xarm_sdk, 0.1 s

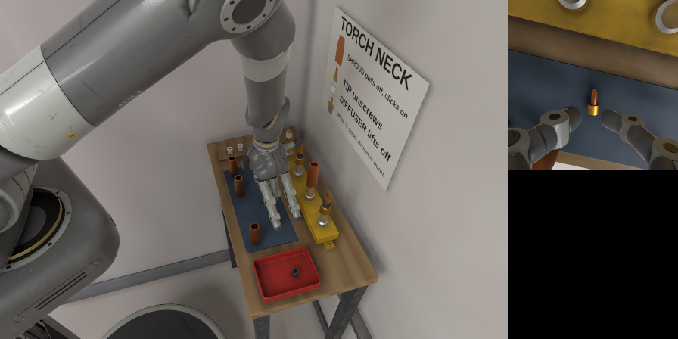R 543 -37 913, 1 3 -100, -33 -94 -4, 20, tips 0 -25 175, 30 120 161, 0 18 177, -30 124 157. Base. Camera 126 -442 1611, 47 50 -73, 71 -71 -3
arm.set_servo_cartesian([542.8, -37.2, 913.4, -177.9, -0.1, -19.3])
arm.set_gripper_position(110)
arm.move_thumb(0.0, -25.0, 175.0)
arm.move_index(30.3, 119.7, 161.4)
arm.move_middle(0.0, 18.0, 176.6)
arm.move_ring(-30.3, 124.0, 157.4)
base.move(0.0, 0.0, 0.0)

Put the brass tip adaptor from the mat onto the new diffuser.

arm.set_servo_cartesian([542.8, -37.2, 906.8, -177.9, -0.1, -19.3])
arm.set_gripper_position(128)
arm.move_thumb(0.0, -24.2, 176.2)
arm.move_index(30.3, 124.7, 157.4)
arm.move_middle(0.0, 22.0, 178.6)
arm.move_ring(-30.3, 124.2, 157.4)
